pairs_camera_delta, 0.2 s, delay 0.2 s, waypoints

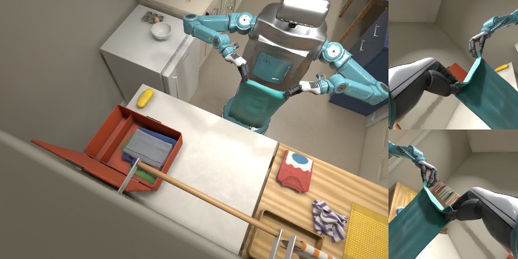R 250 -256 1093, 32 84 44, 38 31 -87, 0, tips 20 45 125, 21 59 126, 5 49 125. L 451 -167 1056, -67 39 63, 73 18 66, 0, tips 16 -40 125, 22 -50 126, 3 -48 124. Base. Camera 1278, 2 -41 -91

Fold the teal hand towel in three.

R: position x=+0 y=+0 z=+0 thumb thumb_x=-1 thumb_y=+33 thumb_z=-16 index index_x=-1 index_y=-22 index_z=-9 middle middle_x=+0 middle_y=-8 middle_z=-4 | L: position x=+1 y=+0 z=+0 rotation rx=+0.0 ry=+0.0 rz=+0.0 thumb thumb_x=+3 thumb_y=-31 thumb_z=-15 index index_x=-3 index_y=+20 index_z=-10 middle middle_x=+1 middle_y=+9 middle_z=-5
